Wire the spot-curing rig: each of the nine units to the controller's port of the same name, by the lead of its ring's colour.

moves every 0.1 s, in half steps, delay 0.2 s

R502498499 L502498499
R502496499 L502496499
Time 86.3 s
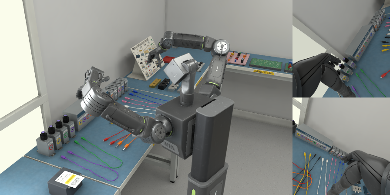C528 R511677691500600500429500570081t513490603i518589604m503590605r489590602l476588586e603644662 L423697612500600500572500430081t513510603i518411604m503410605r489410602l476412586e450651520

R502488499e498490501 L502488499e500490503
R502478499e498478501 L502478499e498478501
R503464498e498464501 L503464498e498464501
R503452498e498452501 L503452498e498452501
R503440498e497444500 L503440498e501444502
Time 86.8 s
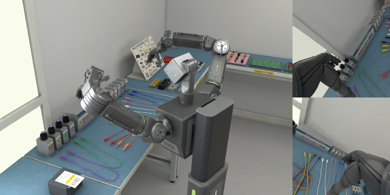C528 R511676691500600500429500570081t513490603i518589604m503590605r489590602l476588586e602643662 L423696612500600500572500430081t513510603i518411604m503410605r489410602l476412586e450650520

R502430499e496440498 L502430499e501440502
R502430499e496440498 L502430499e502440503
R502436499e497442500 L502436499e500442503
R500440497e497442500 L500440497e500442503
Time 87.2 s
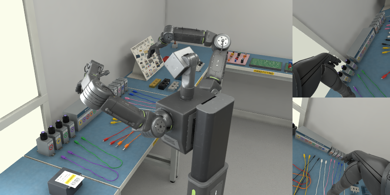C528 R512668691500600500429500570081t513490603i518589604m503590605r489590602l476588586e603635662 L423688612500600500572500430081t513510603i518411604m503410605r489410602l476412586e450642520

R500442497e498442501 L500442497e498442501
R500440497e498440501 L500440497e498442501
R503438498e498440501 L502438499e500440503
R503440498e498440501 L502440499e500440503
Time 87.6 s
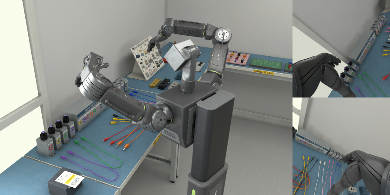C528 R511658691500600500429500570081t513490603i518589604m503590605r489590602l476588586e602626662 L423678612500600500572500430081t513510603i518411604m503410605r489410602l476412586e450633520

R503440498e498440501 L502440499e500440503
R502440499e498440501 L502440499e500440503
R502438499e497440500 L503438498e500440503
R502440499e498442501 L503442498e498442501
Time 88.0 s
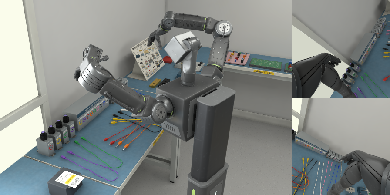C528 R511649691500600500429500570081t513490603i518589604m503590605r489590602l476588586e602617662 L423669612500600500572500430081t513510603i518411604m503410605r489410602l476412586e450624520

R502442499e498442501 L503442498e498442501
R503440498e498440501 L502440499e500442503
R503442498e498440501 L502440499e500442503
R503440498e498440501 L502440499e500442503
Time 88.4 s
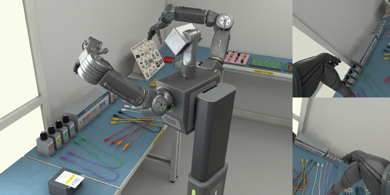C528 R511640691500600500429500570081t513490603i518589604m503590605r489590602l476588586e602608662 L423660612500600500572500430081t513510603i518411604m503410605r489410602l476412586e450615520

R502440499e498440501 L502440499e500442503
R502440499e498440501 L502440499e500442503
R502442499e498442501 L502442499e500442503
R502448499e498444501 L503448498e498444501
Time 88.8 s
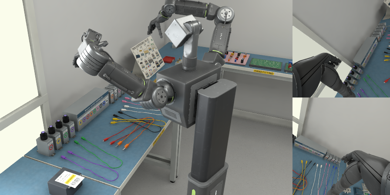C528 R512631691500600500429500570081t513490603i518589604m503590605r489590602l476588586e602599662 L423651612500600500572500430081t513510603i518411604m503410605r489410602l476412586e450606520

R503458498e500448503 L502458496e497448502
R503470498e500462503 L502470496e498462501
hold
hold
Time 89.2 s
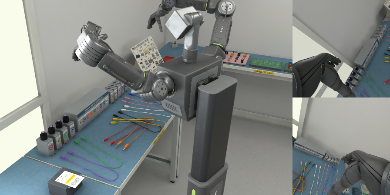C528 R511623691500600500428500570081t513490603i518589604m503590605r489590602l476588586e602590662 L423643612500600500572500430081t513510603i518411604m503410605r489410602l476412586e450597520

L502494499
R500496497
hold
hold
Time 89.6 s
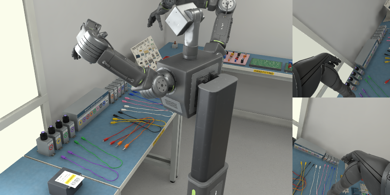C528 R512621691500600500429500570081t513490603i518589604m503590605r489590602l476588586e603587662 L423641612500600500572500430081t513510603i518411604m503410605r489410602l476412586e450594520

hold
B500500501
B500499506
B501499515
B502498525
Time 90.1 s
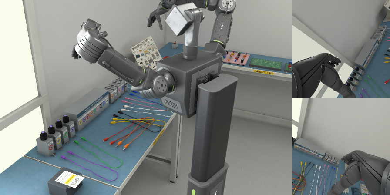C528 R511621691500600500428500570081t513490603i518589604m503590605r489590602l476588586e602587662 L423641612500600500572500430081t513510603i518411604m503410605r489410602l476412586e450594520

B503497534
B504495543
B505495552
B505494560
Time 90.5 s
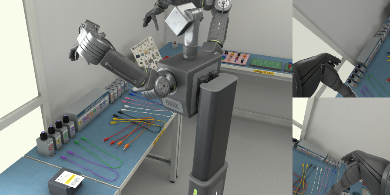C528 R503620689500600500424500565081t513490603i518589604m503590605r489590602l476588586e596587666 L420641604500600500576500435081t513510603i518411604m503410605r489410602l476412586e453594514

B506494566
B506493572
R503498498 B507493577
B507493581
